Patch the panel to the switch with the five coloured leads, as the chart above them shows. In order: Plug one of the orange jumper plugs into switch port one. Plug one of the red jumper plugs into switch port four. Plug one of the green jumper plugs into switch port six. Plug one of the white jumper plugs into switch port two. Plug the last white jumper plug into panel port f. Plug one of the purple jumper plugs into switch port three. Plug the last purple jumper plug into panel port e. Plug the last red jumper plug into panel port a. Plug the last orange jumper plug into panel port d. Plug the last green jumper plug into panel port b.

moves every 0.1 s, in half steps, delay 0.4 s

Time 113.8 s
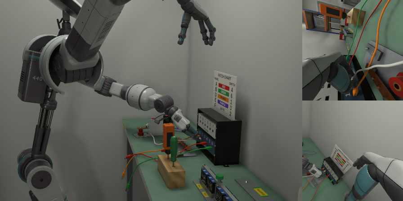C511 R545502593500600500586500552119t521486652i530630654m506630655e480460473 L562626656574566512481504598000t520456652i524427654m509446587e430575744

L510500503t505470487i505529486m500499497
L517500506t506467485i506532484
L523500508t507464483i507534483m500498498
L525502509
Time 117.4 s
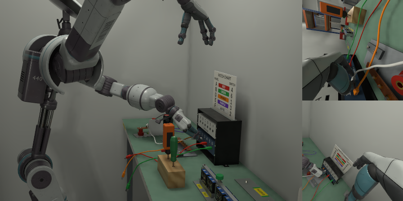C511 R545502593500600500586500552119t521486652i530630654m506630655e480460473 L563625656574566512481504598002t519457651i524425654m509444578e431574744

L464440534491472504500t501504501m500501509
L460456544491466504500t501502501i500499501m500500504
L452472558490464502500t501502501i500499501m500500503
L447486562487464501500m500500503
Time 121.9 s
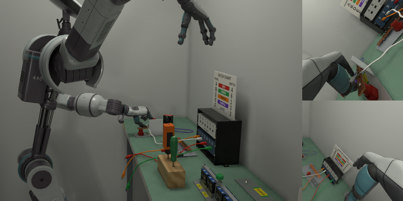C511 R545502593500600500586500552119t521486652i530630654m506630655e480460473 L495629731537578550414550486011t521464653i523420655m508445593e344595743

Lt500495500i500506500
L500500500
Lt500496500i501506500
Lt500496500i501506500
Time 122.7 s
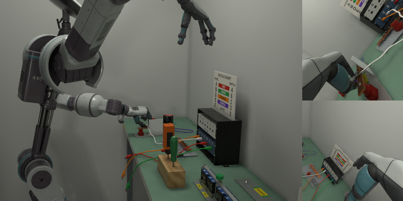C511 R545502593500600500586500552119t521486652i530630654m506630655e480460473 L495629731537578550414550486002t521459653i524426655m508445593e344595743

Li502515495
Lt501486496i502515495m500500496
Lm500500496
Lm500500496
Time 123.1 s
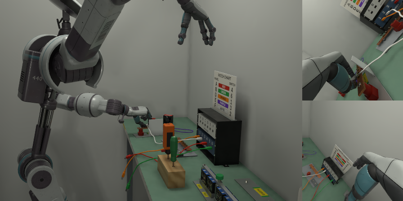C511 R545502593500600500586500552119t521486652i530630654m506630655e480460473 L495629732537578550414550486001t521458653i524428655m508445591e344595743

Lm500500496
hold
Lt502487496m500500496
L500498500
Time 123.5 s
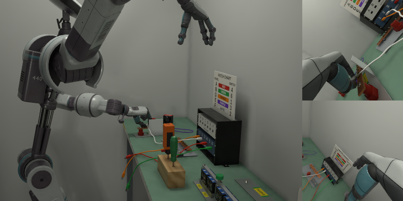C511 R545502593500600500586500552119t521486652i530630654m506630655e480460473 L495629731537578550414550486000t521457653i524428655m508446586e344595743

L500492500m500500497
L498484501m500499497
L497472499
L495464498e504480516
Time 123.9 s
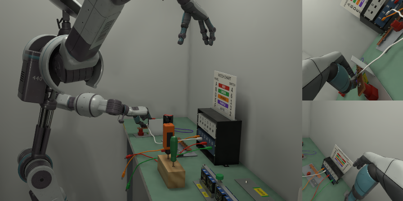C511 R545502593500600500586500552119t521486652i530630654m506630655e480460473 L495629731537578550414550486000t521457653i524428655m508446582e344595743

L495456498
L494458496
L496464495
L496478495
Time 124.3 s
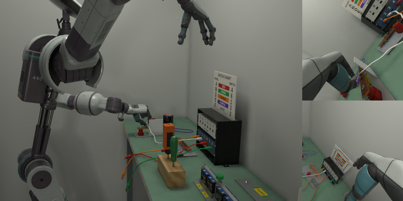C511 R545502593500600500586500552119t521486652i530630654m506630655e480460473 L495625731537578550414550486000t521457653i524429655m509445579e344594744

hold
hold
L500500500
hold
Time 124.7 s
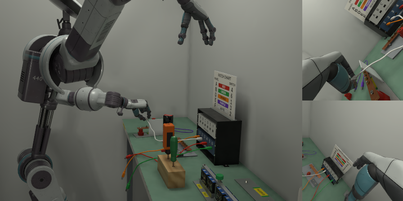C511 R545502593500600500586500552119t521486652i530630654m506630655e480460473 L494617730537578550414550486000t521457653i524429655m509445579e345591747

L500498500
L500490500
L502478499
L503460497501504502500
L505444491499506503500
L510430483500512504500
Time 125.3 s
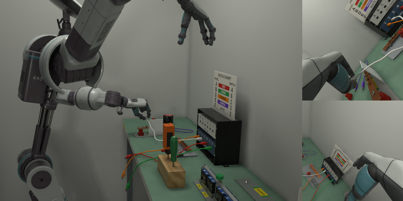C511 R545502593500600500586500552119t521486652i530630654m506630655e480460473 L494617730537578550414550486000t521457653i524429655m509445579e345590747

L518426469500520504500e526460528
L526430453499526509500e538462530
L533442437499532509500e550474523
L542460423500534511500e564494515
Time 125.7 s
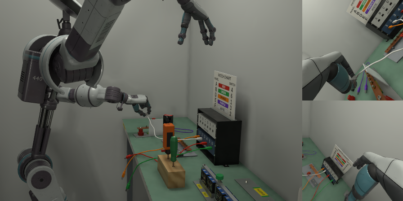C511 R545502593500600500586500552119t521486652i530630654m506630655e480460473 L494609729538579549414549488000t521457653i524429655m509445579e346587749

L546480415502534510500e574508507
L551488408502534510500e584516501
L551498406502534510500e587518497
L552498404502534510500e592514493
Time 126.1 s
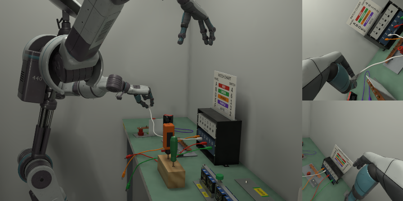C511 R545502593500600499586500552119t521486652i530630654m506630655e479460473 L499595720541580543410544503000t521457653i524429655m509445579e354581754

L552500404502534510500e594510492
L552498404501534508500
L552502404500534511500
L552498404502534510500
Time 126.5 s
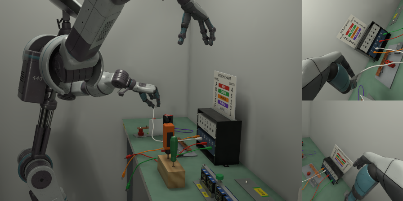C511 R545502593500600499586500552119t521486652i530630654m506630655e480460473 L509593702544583535411537524000t521457653i524429655m509445579e371584755

L553498406504534509500
L552500404503534507500
L552498404505534507500
L552498404507534506500e603480472
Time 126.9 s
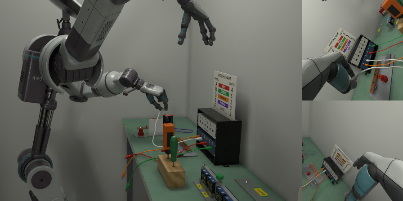C511 R545502593500600499586501552119t521486652i530630654m506630655e480460473 L520593682545585526416531545000t521457653i524429655m509445579e391586753

L552498404507534506500t503486496m500499500
L552500404507534506500
L552498404507534506500
L551500406507534506500
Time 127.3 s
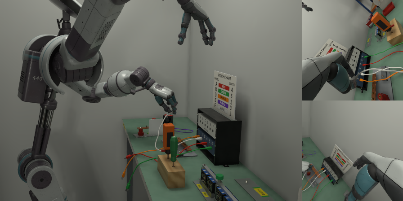C511 R545502593500600499586500552119t521486652i530630654m506630655e480460473 L531593662545587518428524565000t521457653i524429655m509445579e412585747

L551500406507534506500
L548508412507532506500
L547516419507530506500
L544526439506526504500
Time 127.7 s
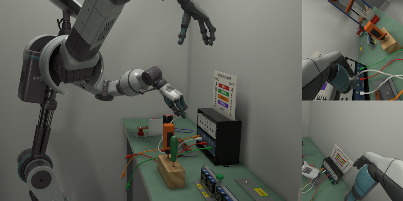C511 R545502593500600499586500552119t521486652i530630654m506630655e480460473 L541593643545588513444517581001t521457653i524429655m509444579e433580740

L542530459503520503500
L538530482503512501500
L538530498500508500500
L536524505500504500500
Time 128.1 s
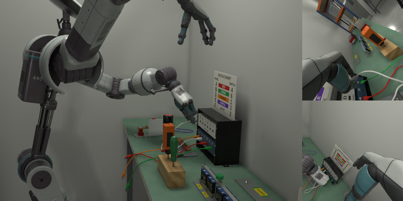C511 R545502593500600499586500552119t521486652i530630654m506630655e480460473 L551595625543590508463509593001t521457653i524429655m509444579e451575729

L533520506500502500500
L526514505
L517510504
L510504503
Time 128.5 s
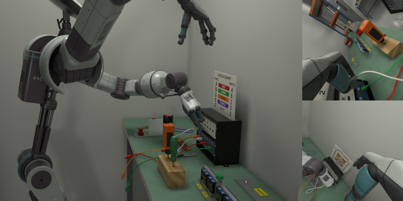C511 R545502593500600500586500552119t521486652i530630654m506630655e480460473 L560601619542590505473507596001t521457653i524429655m509444579e457575722

L503500501
hold
hold
hold
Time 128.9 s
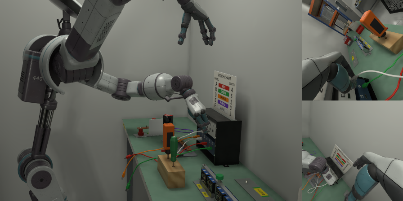C511 R545502593500600500586500552119t521486652i530630654m506630655e480460473 L565604620542591505475506596001t521457653i524429655m509444579e459575720

hold
hold
hold
L502500499
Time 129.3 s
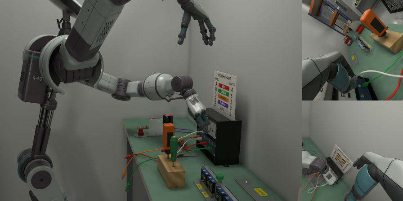C511 R545502593500600500586500552119t521486652i530630654m506630655e480460473 L566604620542590505474507596001t521457653i524429655m509444579e459575719

L506500500
L510500498501500497500
L513498499
L511500500
L510500503
L507500501
L507500501
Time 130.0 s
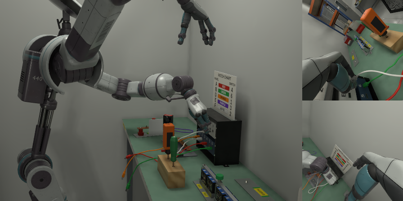C511 R545502593500600500586500552119t521486652i530630654m506630655e480460473 L567604620543590505474507596001t521457653i524429655m509444579e459575719

L509500501
L509500501
L509500501
L510500503
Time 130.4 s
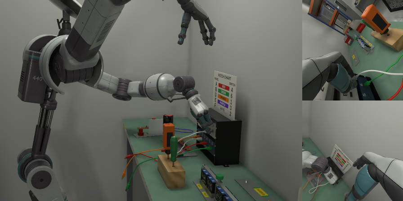C511 R545502593500600500586500552119t521486652i530630654m506630655e480460473 L569604620543590506474506596001t521457653i524429655m509444579e460575718

L512500504
L514500503
L512502504
L510502503
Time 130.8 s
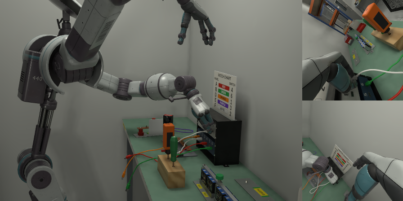C511 R545502593500600500586500552119t521486652i530630654m506630655e480460473 L570604621543590505475506596001t522457653i524429655m509444579e461575717

L508502503
L503502501
L501502502
hold
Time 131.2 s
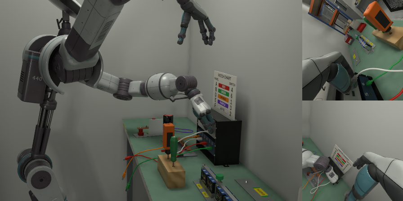C511 R545502593500600500586500552119t521486652i530630654m506630655e480460473 L571604621543590505475506597001t524458653i524429655m509444579e462574717

hold
hold
hold
L500500500
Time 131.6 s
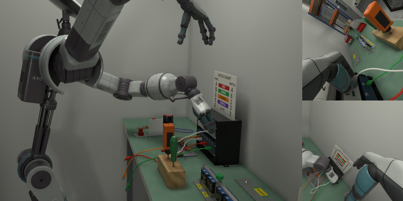C511 R545502593500600500586500552119t521486652i530630654m506630655e480460473 L571604621543590506474506596001t523457653i524429655m509444579e462574717

Lt499486495
hold
hold
Lt500487496i502513495
Lt500494498i501506498
